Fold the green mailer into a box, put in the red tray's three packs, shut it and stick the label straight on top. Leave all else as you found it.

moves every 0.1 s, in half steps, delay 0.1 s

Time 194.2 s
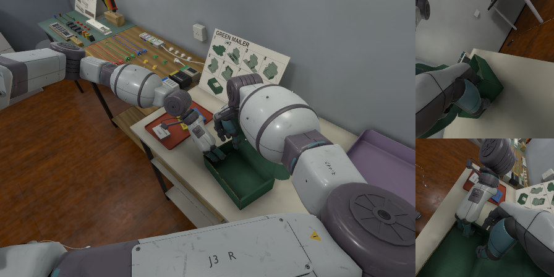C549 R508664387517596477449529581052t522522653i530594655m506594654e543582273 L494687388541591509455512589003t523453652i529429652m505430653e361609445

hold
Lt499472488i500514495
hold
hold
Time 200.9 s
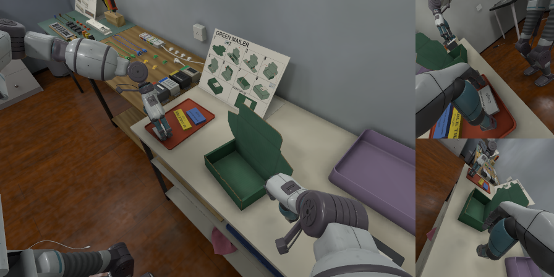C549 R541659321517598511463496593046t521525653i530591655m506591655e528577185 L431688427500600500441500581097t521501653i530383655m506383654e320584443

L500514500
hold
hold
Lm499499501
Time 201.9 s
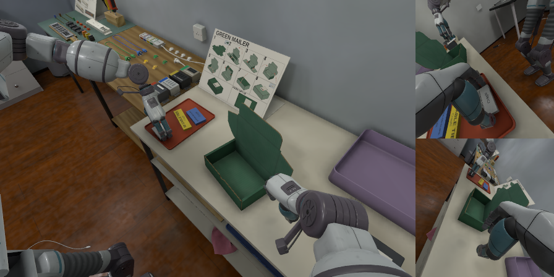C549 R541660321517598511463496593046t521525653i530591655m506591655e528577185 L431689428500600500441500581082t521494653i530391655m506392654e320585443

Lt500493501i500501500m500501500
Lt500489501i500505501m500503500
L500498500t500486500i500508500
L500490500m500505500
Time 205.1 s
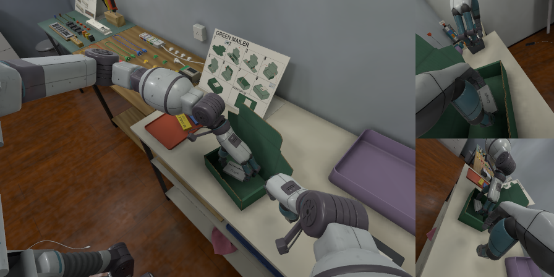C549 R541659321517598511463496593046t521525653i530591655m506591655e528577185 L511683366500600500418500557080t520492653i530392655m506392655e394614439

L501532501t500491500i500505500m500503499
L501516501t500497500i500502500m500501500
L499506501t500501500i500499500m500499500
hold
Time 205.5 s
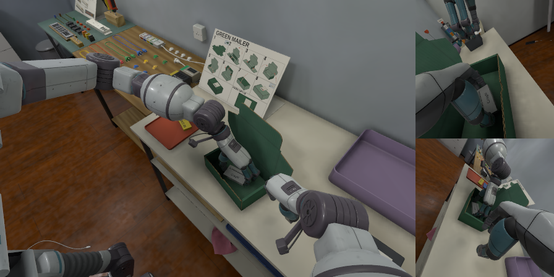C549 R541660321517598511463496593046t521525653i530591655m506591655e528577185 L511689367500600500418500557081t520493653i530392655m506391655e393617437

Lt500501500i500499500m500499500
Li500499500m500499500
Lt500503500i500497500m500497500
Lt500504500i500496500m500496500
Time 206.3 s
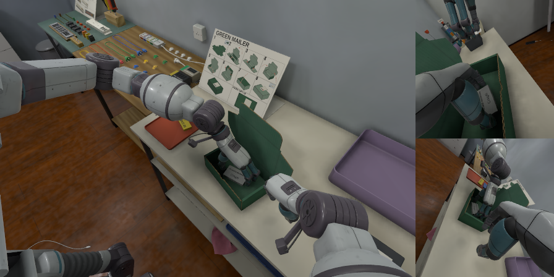C549 R541659321517598511463496593046t521525653i530591655m506591655e528577185 L511689367500600500418500557091t520498653i530386655m505386655e393617437

L499442499e503472514
L497428497e505464515
L490428502t500502500i500498500m500498500e495466517
L456434527t500505500i500495500m500495500e456460527
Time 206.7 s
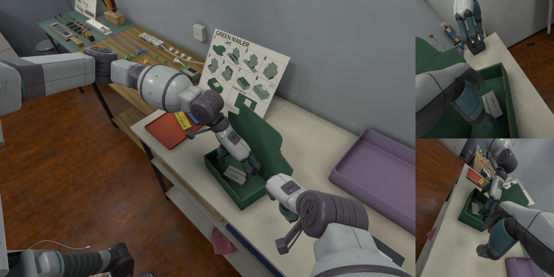C549 R541659321517598511463496593046t521525653i530591655m506591655e528577185 L511676366501600500418500557091t521498653i530386655m505386655e393612440

L420442557t500508500i500492500m500492500e411454538
L409460587t500510500i500491500m500490500e387452537
L412484604t500511499i500493500m500489500e384454529
L420496611t500510497i500490497m500489498e388456519
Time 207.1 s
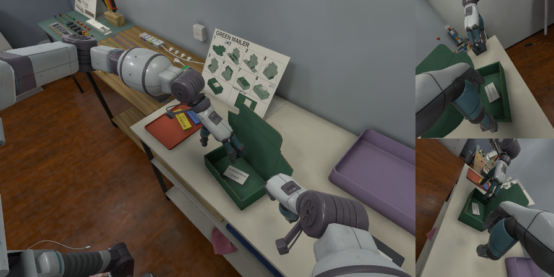C549 R541660321517598511463496593046t521525653i530591655m506591655e528577185 L494666380501600501418500557111t521508653i530376655m505377655e377603446

L424500615t500511495i500489495m500489496e394458511
L427504615500506503500t500512494i500487493m500489494e404462507
L427504615500514503500t500511494i500488493m500488493e418466501
L432504609500528503500t499509495i500491495e442474498
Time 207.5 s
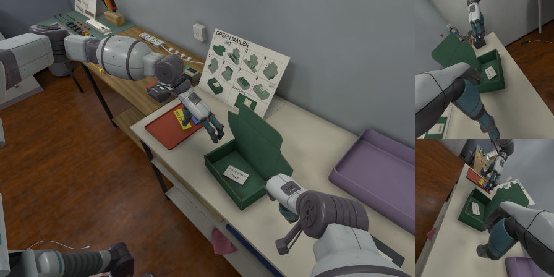C549 R541660321517598511463496593046t521525653i530591655m506591655e528577185 L478666405501600500420500560119t521522648i530363649m505363650e353594449

L441508603500542503500t499505497e469484498
L443512603500552503500t497502498e489494500
L442512610500556503500t501500498e500498500
L439530610500542503500e500504500
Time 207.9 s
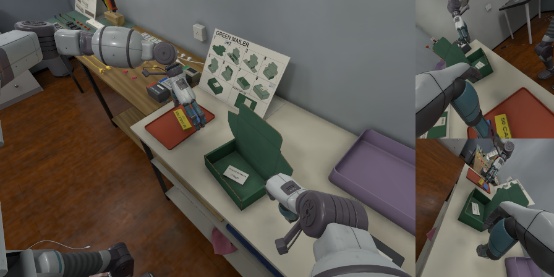C549 R541660321517598511463496593046t521525653i530591655m506591655e528577185 L464667427501600500444500583119t519528644i530357645m505356646e343590449

L442550604500522503500e494506497
L458550570
L484522532
hold
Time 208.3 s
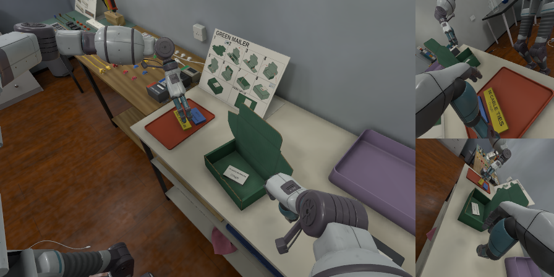C549 R541659321517598511463496593046t521525653i530591655m506591655e528577185 L454675446501600499457501590119t522527643i530357645m505356646e342591448

L503500497
hold
L499514501
L497532503
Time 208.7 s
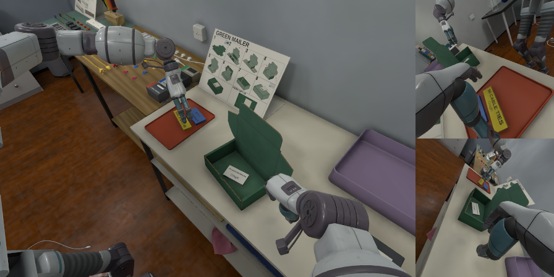C549 R541659321517598511463496593046t521525653i530591655m506591655e528577185 L454675446500600500457500590119t522527643i530357645m505356646e342591448

L497542503
L499542504
L500536503
L500528500
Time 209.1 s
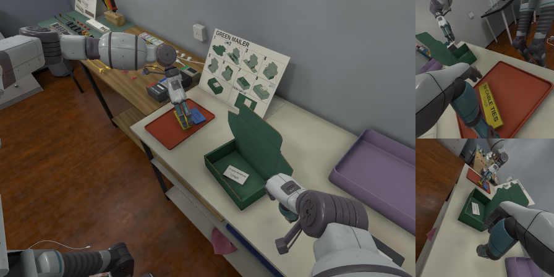C549 R541660321517598511463496593046t521525653i530591655m506591655e528577185 L453684447500600500457500590119t522527643i530357645m505356646e344594448

L499526499
L500524500i500501501m500501501
L500518500t500497503i500505503m500504503
L500508500t500493505i500508505m500508505
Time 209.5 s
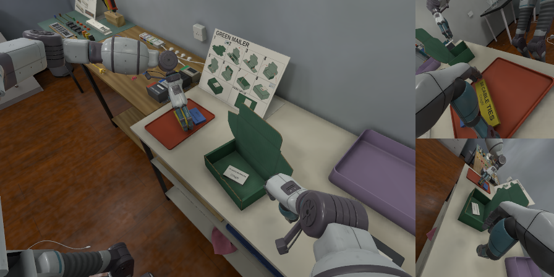C549 R541659321517598511463496593046t522525653i530591655m506591655e528577185 L453690446500600500457500590119t522527643i530357646m505357647e345597447

L500504500t500490506i500510506m500510506
Lt500490505i500505503m500505503
L500500500t500496503i500502501m501500500
Lt500501498i500502500m500501499
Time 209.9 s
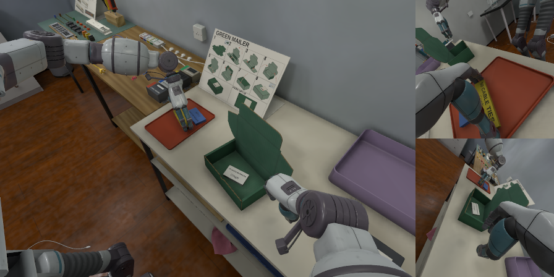C549 R541659321517598511463496593046t521525653i530591655m506591655e528577185 L453690446500600500457500590119t521521649i530364650m505364652e345598447

Lt500497499i500506502m500503500
Lt500494500i500507503m500504501
L500494500i500506502
L500484500t500491503i500509503m500505502
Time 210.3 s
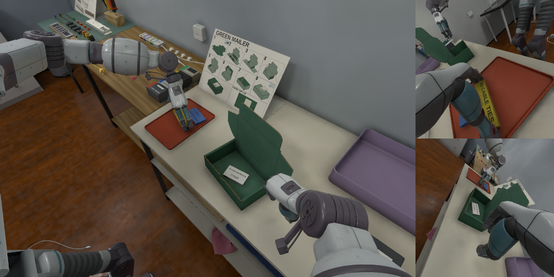C549 R541660321517598511463496593046t521525653i530591655m506591655e528577185 L453690446500600500457500590119t522520648i530365651m506364651e345598447

L500466500m500507502e493478505
L500450500
L500458500m500506501
L499484499
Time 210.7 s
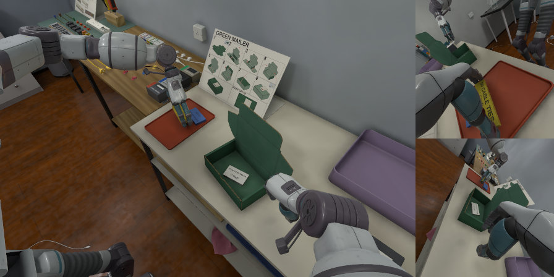C549 R541659321517598511463496593046t521525653i530591655m506591655e528577185 L453682447500600500456500590119t522519649i530365651m506365652e344594448

hold
L501500501
hold
hold
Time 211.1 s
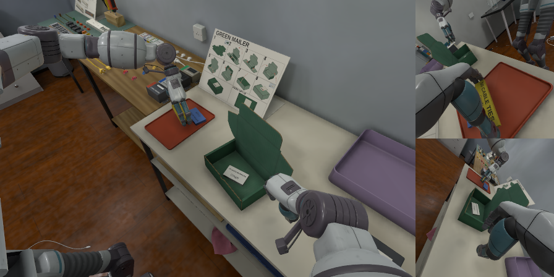C549 R541660321517598511463496593046t521525653i530591655m506591655e528577185 L453681446500600500457500590119t523519649i530365651m506365652e343593448

L517460470t498493501i500510503
L534426436500498500500
L549432414501482499500
L554460403500464500500e499488504
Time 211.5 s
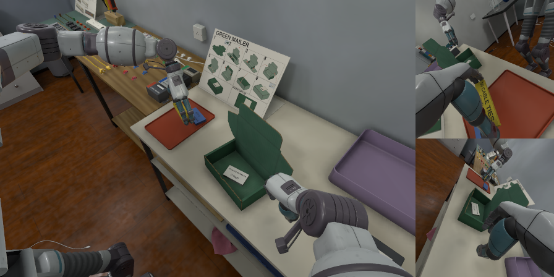C549 R541659321517598511463496593046t521525653i530591655m506591655e528577185 L458671438500600500454499589119t522519649i530365651m506365652e344591448

L557474397499454499500e503492503
L558484396499450499500e510500501
L559488394499452499500e523508502
L564494393500460497500e541518503
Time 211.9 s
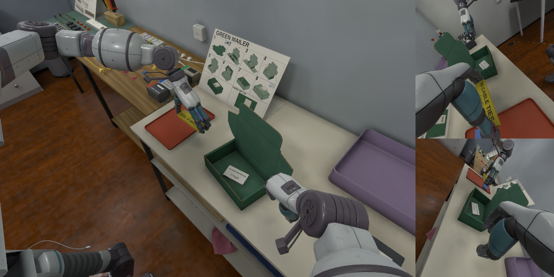C549 R541659321517598511463496593046t521525653i530591655m506591655e528577185 L471666415499600501427498568119t522518649i530365651m506365652e345590449

L569496395498476496500e564526502
L572498398
L574502399
L572504401
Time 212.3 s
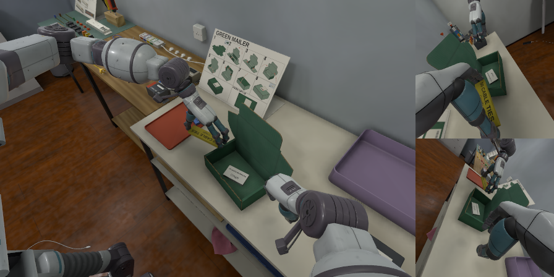C549 R541660321517598511463496593046t521525653i530591655m506591655e528577185 L486666393499600500417499556119t522518649i530365651m506365652e359595449

L572504401e603534483
L572506404e605532477
L579524417e602538469
L580544437
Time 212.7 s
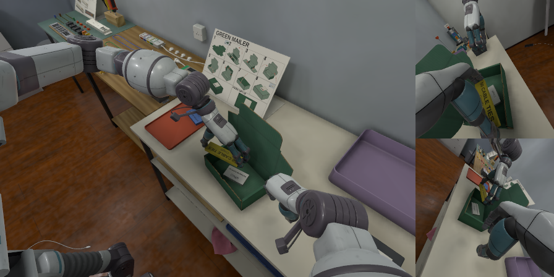C549 R541659321517598511463496593046t521525653i530591655m506591655e528577185 L502667372500600500418500557119t522518649i530365651m506365652e382603446

L551552468t497493501
L518552492
L502550504
L497548503
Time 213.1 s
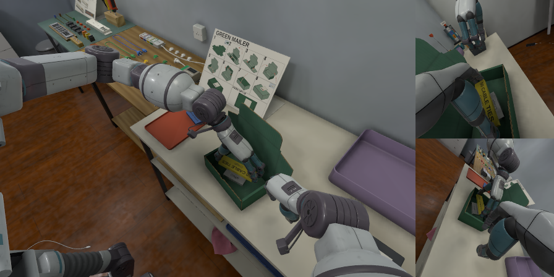C549 R541660321517598511463496593046t521525653i530591655m506591655e528577185 L512678366499600500418500557119t521518648i530365651m506365652e395611440

L499540501
L501530501t499495501i500507503m500505501
L500516500t500498500i500502501m500502500
Lt500501500i500500499m500499500
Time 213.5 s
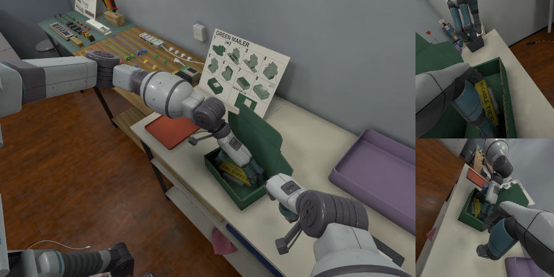C549 R541660321517598511463496593046t521525653i530591655m506591655e528577185 L512686366500600500418500557119t521518648i530365651m506364652e394615438

L499498501t500501499i500500499
Li500500499m500499499
Lt500501499i500499500
Lt498502498i500497498m500497497
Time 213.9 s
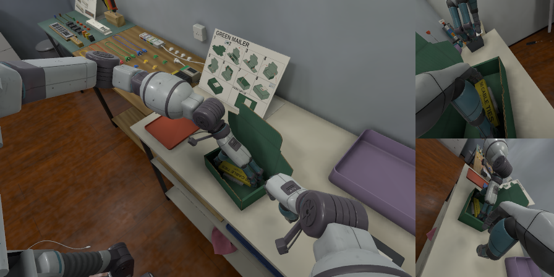C549 R541659321517598511463496593046t521525653i530591655m506591655e528577185 L511686366500600500418500557119t521521647i530363649m506362651e393616438

Lt496503498i500497498m500497497
Lt499503498
Lt501501500m500498499
L500496500
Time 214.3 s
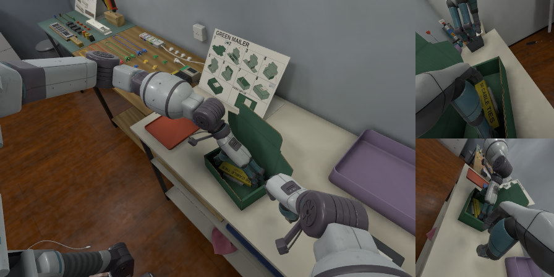C549 R541659321517598511463496593046t521525653i530591655m506591655e528577185 L512686366500600500418500557119t519524645i530360647m506359648e394616438

L500474500t502500501e505482507
L499452499t501501500
L497440497
L492442500501496501500t500498501i500501501m500502501
